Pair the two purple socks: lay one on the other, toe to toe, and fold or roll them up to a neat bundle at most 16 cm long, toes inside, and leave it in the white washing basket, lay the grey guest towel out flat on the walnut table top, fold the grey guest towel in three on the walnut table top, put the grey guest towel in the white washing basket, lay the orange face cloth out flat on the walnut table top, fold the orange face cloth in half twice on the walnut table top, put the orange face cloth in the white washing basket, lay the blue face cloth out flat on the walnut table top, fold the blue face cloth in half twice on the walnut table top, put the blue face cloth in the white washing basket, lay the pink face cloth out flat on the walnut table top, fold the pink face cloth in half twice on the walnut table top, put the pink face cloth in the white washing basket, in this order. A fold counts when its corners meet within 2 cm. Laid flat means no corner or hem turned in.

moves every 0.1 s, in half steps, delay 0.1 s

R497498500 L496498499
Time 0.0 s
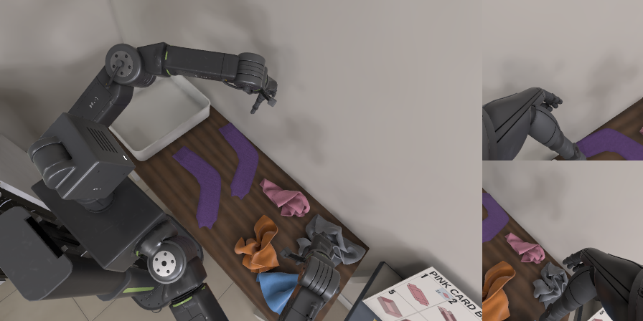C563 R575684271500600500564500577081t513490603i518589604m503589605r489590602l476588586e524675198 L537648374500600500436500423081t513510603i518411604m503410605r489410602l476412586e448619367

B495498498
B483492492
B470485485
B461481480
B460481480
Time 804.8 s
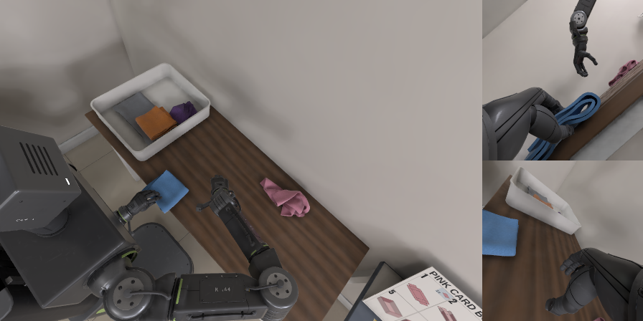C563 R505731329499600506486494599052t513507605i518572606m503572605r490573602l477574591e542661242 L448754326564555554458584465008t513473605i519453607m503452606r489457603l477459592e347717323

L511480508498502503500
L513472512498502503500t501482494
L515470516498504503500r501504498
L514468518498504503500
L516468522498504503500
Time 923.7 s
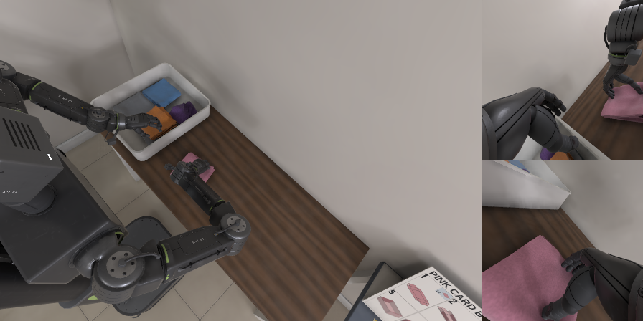C563 R484752357500600499544501590070t513499604i518581606m503581605r489581602l477581589e519686279 L440719384545589511416546470046t513490604i518432605m503431605r489431602l477430592e333662385

R483502492500468503500i501499500
R482502491499468502500t500499500
R482502491500470500500i500501500r500498500l500499500
R480502493500470500500t499505501i500498501m500498500r500495500l500496502
R479502492500470500500t500512501i500494501m500496500
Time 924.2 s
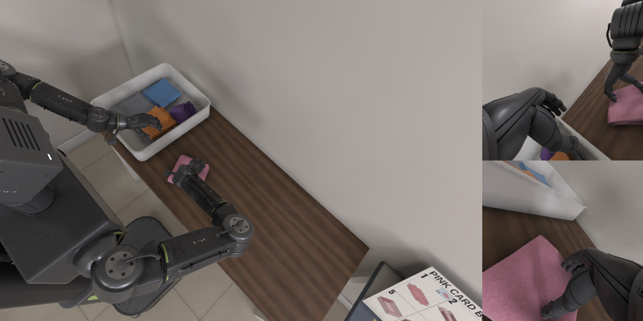C563 R480752356500600499523501597067t512501606i517580606m503580605r489578602l477579590e521683278 L440720384545589511416546470046t513490604i518432605m503431605r489431602l477430592e333661385

R479502492499468502500t500512501
R479502492499468502500t501510500i500495500
R479502492499468502500t501504500r500498501l500499500
R479502492500468500500t501500499i500498500r500497500l500498501e506480509
R479502492500470500500t501497499m500499500r500497500l500498501
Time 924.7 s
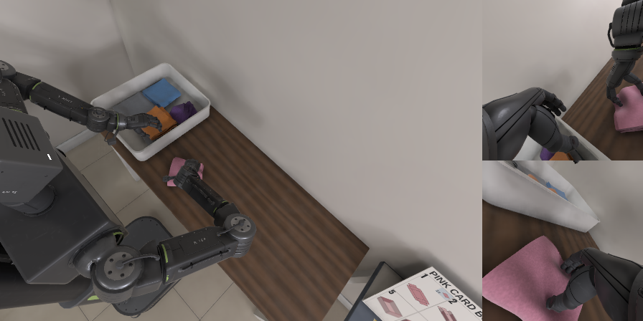C563 R476752355501600499499501600055t512509605i517577606m503576605r489575602l477576591e522680279 L440720384545589511416546470046t513490604i518432605m503431605r489431602l477430592e333662385

R479502492500470500500t501496499i501499500r500497500l500498501
R477502490499470502500i501498500m500498500r500496500l500496500
R477502490499468502500
R479502492499468502500
R479502492500468500500t500499500r500498500
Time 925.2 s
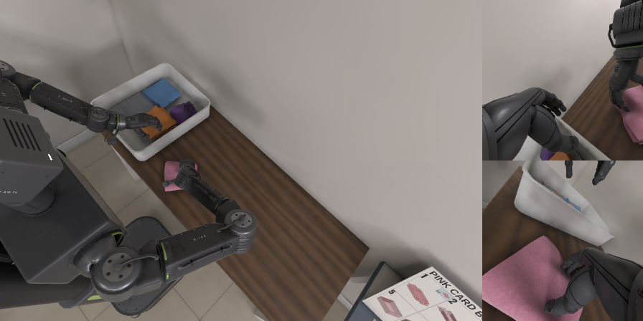C563 R471752354500600499476501597057t512505605i517576606m503574605r489571602l477572592e523676281 L440719384545589511416546470046t513490604i518432605m503431605r489431602l477430592e333662385

R479502492500468500500l500499500
R479502492500468500500
R479502492497468500500
R479500492497468500500
R477502490499468502500t501500500i501500500
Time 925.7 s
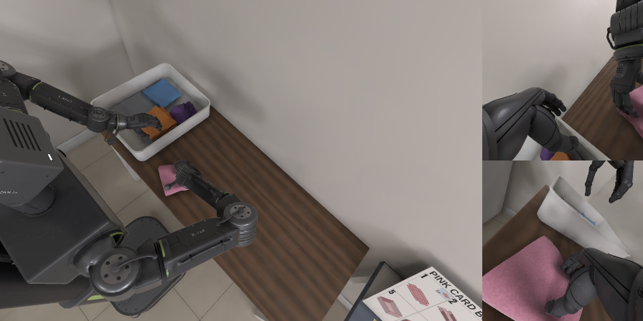C563 R467752352501600499455501589058t512504605i517575606m503574605r489570602l477571592e522670285 L440719384545589511416546470046t513490604i518432605m503431605r489431602l477430592e333662385

R474502491500470500500t501498500i501501500m500502500r500502500l500503500
R473502489500472500500t501496500i501504500m500505500r500508501l500508499
R470502490498472499500t501494500i501505500m500507500r500511500l500509498
R467502490498472499500i501505499m500506500l501505498e477462548
R464502488500476500500t501497500m500504500r501506499l500503499
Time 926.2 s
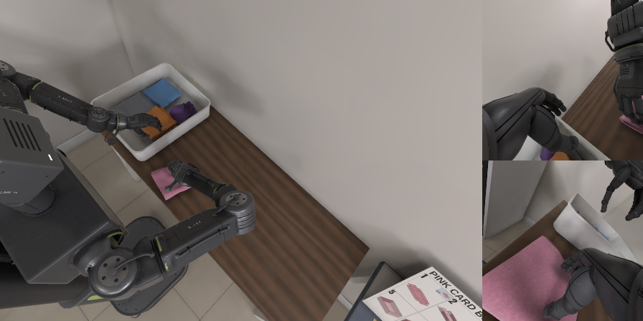C563 R460752351502600499435501576070t512498604i517580605m503580605r489580602l477580590e520664292 L440719384545589511416546470046t513490604i518432605m503431605r489431602l477430592e333662385

R464502485499482502500t501498500m500503501r501504500l500502499
R464502481i501502500
R468502479m501502500r499500500
R470502477498498499500t502499500r500499500
R472502477m501501500r500499500
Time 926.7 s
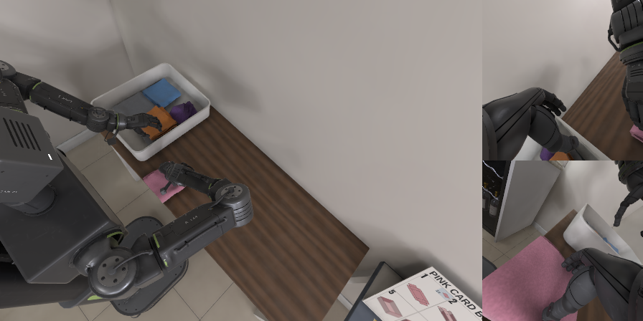C563 R454752348501600499431501572072t512497605i517582605m503582605r489582602l477582589e518665295 L440720384545589511416546470046t513490604i518432605m503431605r489431602l477430592e333662385

R477502480r500499500
R485502484m500500501
hold
Rm500499500
Rt501500500i501499500m500501500r500498500l500499501
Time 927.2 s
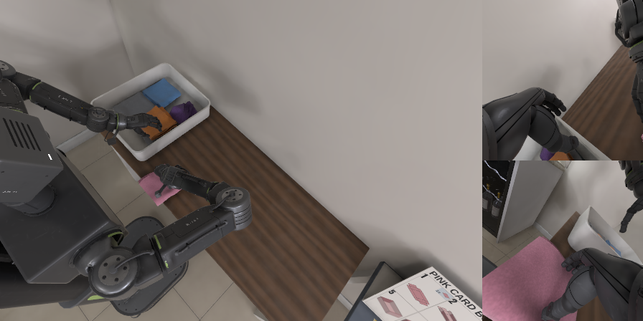C563 R451752345501600499431502572072t513497605i517582605m503582605r490582602l477582589e518667294 L440720384545589511416546470046t513490604i518432605m503431605r489431602l477430592e333662385

Rt500505501i500496501m500499500r500495500l500496502
Rt500511501i500494501m500498500r500495500
Ri500494501
R498502496500500500500m500498500
Rt500503500r500498500l500499500
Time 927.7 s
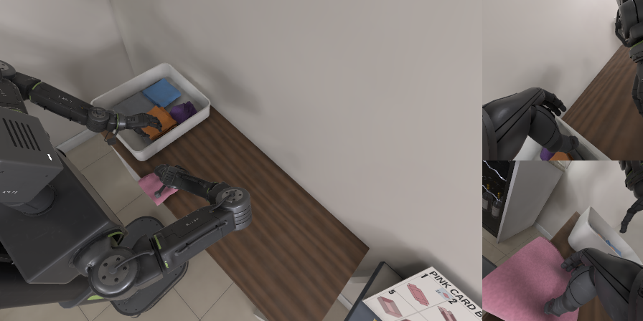C563 R451752345501600499431502572062t512505606i517579606m503580605r490577602l477578591e518667293 L440719384545589511416546470046t513490604i518432605m503431605r489431602l477430592e333662385

Rt501500500i500497500r500498500
Rt501498500i500498500r500498500l500499500 Li500499500r500499500l500499500
Rt501497500 L497500490502502497500
R501502496i500499500 L492504481505504494500t500501500i500499500m500499500r500499500l500499500
Rt500497499r500499500 L484510465507506488500
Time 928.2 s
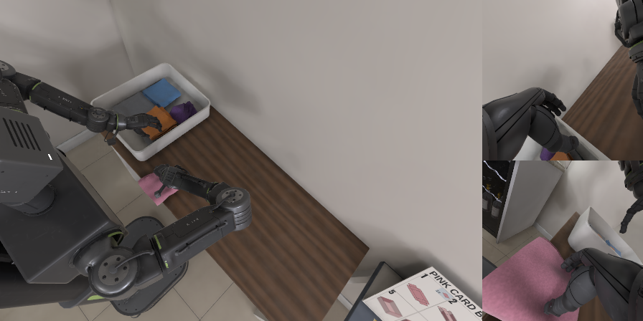C563 R451752345501600499431501572063t512503605i517578606m503580605r490575602l477576591e518668293 L439720383546588511417547471046t513490604i518431605m503431605r489431602l477429592e332662384

L479514452510508483500t500502500i500499500m500498500r500499500l500499500
L475520441511510478500m500499500r500499500
Rr500499500l500499501 L473522437511508478500i500499500m500499500r500499500l500499500
L474524435508506479500r500499500
Rr500499500 L474524435507504480500t500501500i500499500m500499500
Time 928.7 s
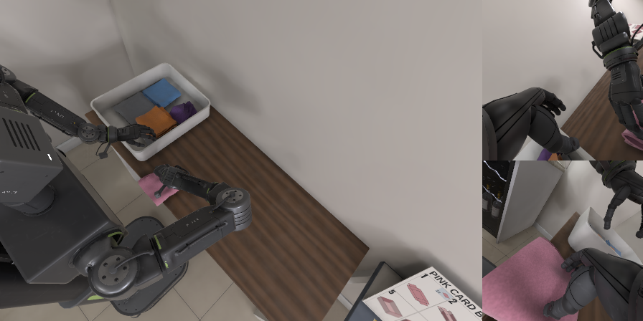C563 R451752345501600499431501572065t512501605i517579605m503580605r490574602l477576592e519668293 L434724370560578516424562480049t513492604i518430605m503430605r489429602l477427592e331664383

L474526435504502481500
L475530436504498481500r500499500
L477532435505496484500
L477534438504492485500i500499500l500499500
L477534438504490488500e523564492
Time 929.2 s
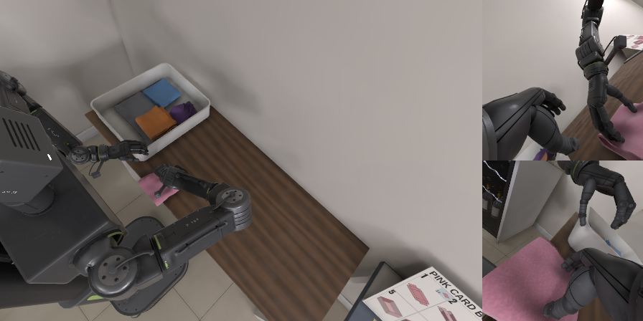C563 R451752345501600499431501572065t512501605i517579605m503580605r490574602l477575592e519668293 L429730358569569520433572481051t513492604i518429605m503429605r489428602l477427592e333675382

L479536439504488488500
L483538440504488488500
L486540439504488488500
L490540440504486491500e513580457
L493538440504484491500e506580442
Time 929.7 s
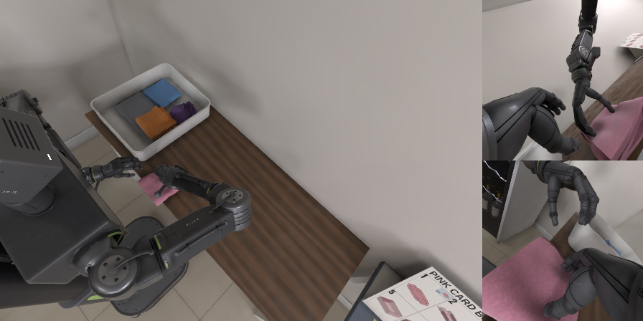C563 R451752345501600499431501572065t512501605i517579605m503580605r490574602l477575592e518668293 L425740344573561530443579477051t513492604i518429605m503429605r489428602l477426592e338691377

L499540439503482492500e500582427
L503540437503478492500e500582414
L506542439505476494500e501578403
L509542439504474495500e498570390
L511542443504476495500e497560382
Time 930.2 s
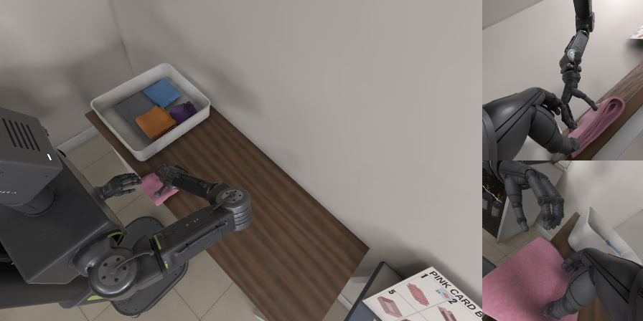C563 R451752345501600499431501572066t512501605i517579605m503580605r490574602l477575592e518667293 L426749331570556544453583470051t513492604i518429605m503429605r489428602l477426592e338709357

L513540447502476497500e495548381
L510532457501480498500e498532403
L507522470500486500500e500520430
L505512484
hold
